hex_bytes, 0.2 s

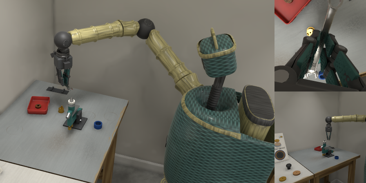R -282 857 1371, 1 100 0, 80 -1 60, 13. Camera 1033, 7 54 84, 99 -13 0

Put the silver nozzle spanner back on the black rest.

A0188694A7FE7F559EFFF
